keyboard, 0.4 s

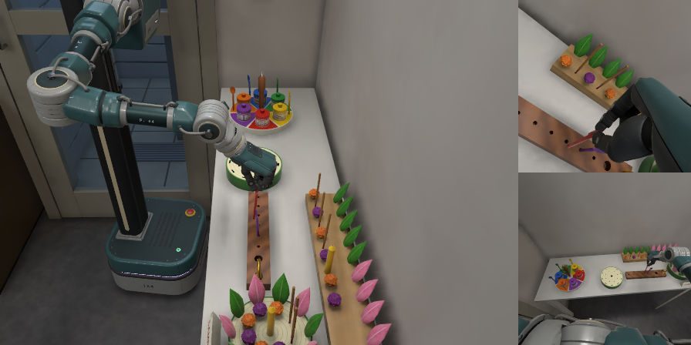R 11 679 759, -1 100 -1, 100 1 3, 0, tips 15 36 124, 17 51 125, 7 45 63, -10 42 56, -22 42 51. Base. Camera 841, 1 64 77, 100 -2 0

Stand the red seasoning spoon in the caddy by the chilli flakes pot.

> d5 r14 w50 q6
